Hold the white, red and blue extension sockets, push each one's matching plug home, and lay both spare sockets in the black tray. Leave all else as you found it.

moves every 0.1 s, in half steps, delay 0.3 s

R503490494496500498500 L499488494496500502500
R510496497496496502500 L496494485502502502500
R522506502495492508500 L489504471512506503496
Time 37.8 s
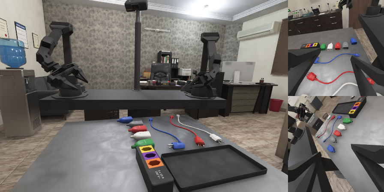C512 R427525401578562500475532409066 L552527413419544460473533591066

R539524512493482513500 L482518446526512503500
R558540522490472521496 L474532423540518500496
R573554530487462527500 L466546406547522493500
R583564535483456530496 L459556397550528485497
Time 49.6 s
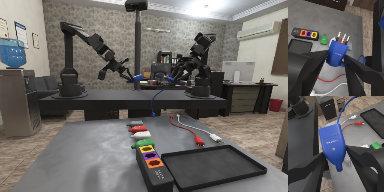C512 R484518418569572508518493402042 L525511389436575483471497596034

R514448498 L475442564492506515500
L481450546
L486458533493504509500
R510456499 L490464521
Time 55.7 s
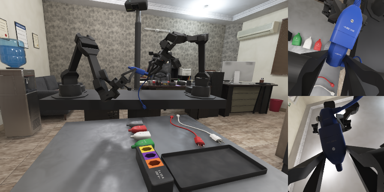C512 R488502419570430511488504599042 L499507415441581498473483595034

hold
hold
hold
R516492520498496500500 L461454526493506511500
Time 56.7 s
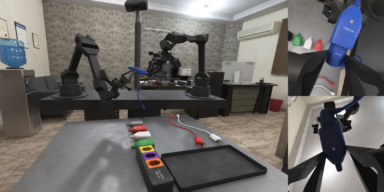C512 R488502419570430511488504599042 L499507415442581497473484595034

R541526545501490512500 L393402599491524529500
R543530547 L390402605
R545532547 L390402607491526529500
L390402609
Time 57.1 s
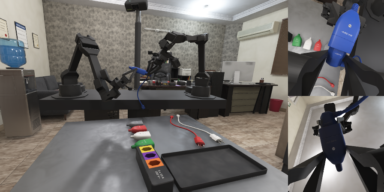C512 R489502420570430511488504599042 L498507416441581497474484595034

R541530545 L396406603493524527500
R531516532501494510500 L419424576494518521500
R518502518500496504500 L449444543496510516500
R506486505498500498500 L481466510497500508500
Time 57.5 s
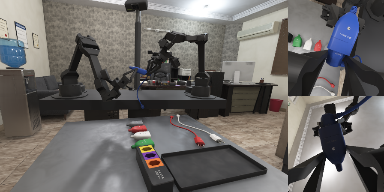C512 R489502420570430511488504599042 L498506415441581497474485595034

R493474491497502492500 L508484483498494502500
R491470489 L515490473500492500500
L515490473
R495476493497502494500 L506484483498494502500
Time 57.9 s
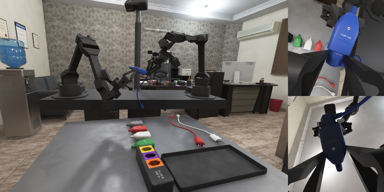C512 R489502420570430512488505599042 L498506415441581497474485595034

R500480498498502496500 L495478491495498506500
R500482500 L493478493
hold
hold
hold
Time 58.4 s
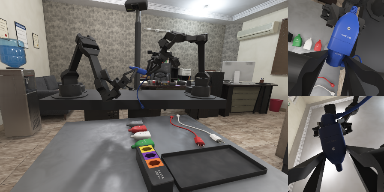C512 R489502420570430512488504599042 L498506415442581497474484595034

L494478495495498506512
L497476494
L496466502497498506500
L500456502499496508500
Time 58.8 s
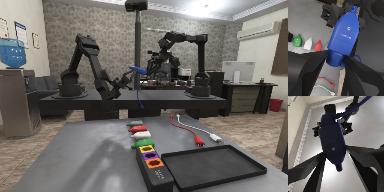C512 R489502420570430511488504599042 L498506415442581497474484595034

L502452502
L502452500499496508500
hold
R498482496496502496500 L500450498
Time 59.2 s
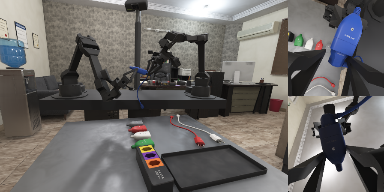C512 R490502420570430511488504599042 L499506414442581496472484595045

hold
hold
L498452496495498510460
L499452494495498510460
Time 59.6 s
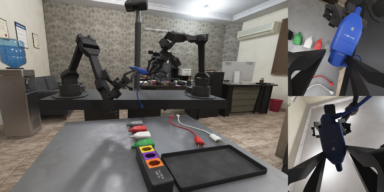C512 R490502420570430511488504599042 L499506415442582498471482594046

L499452494495498510460
L501452492
hold
hold
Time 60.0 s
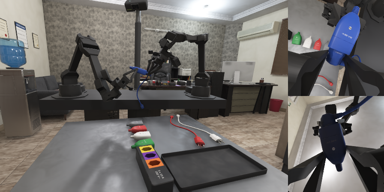C512 R490502420570430511489504599042 L499506415442581498472482594034

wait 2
R509490511498498500500 L476446518493504511500
R520500522500496504500 L451438545492512515500
R527508531499494508500 L432428567490516521500
R532516540499492510500 L416414587489522525500
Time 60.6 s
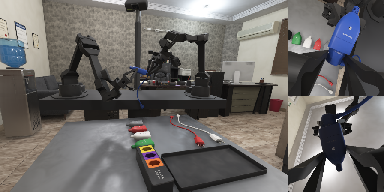C512 R490502420570430511489504599042 L499506415442582498472482594034

R537522546501490512500 L402406604491524529500
R541526553500488514500 L395398615491526531500
R542528555 L392394621
L390392623493526531500
hold
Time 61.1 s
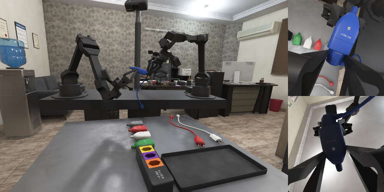C512 R490502420571430511489504599042 L498506415442582498473483595034

R541526553 L393396617
R498480500496500496500 L498474498495500506500
hold
hold
hold
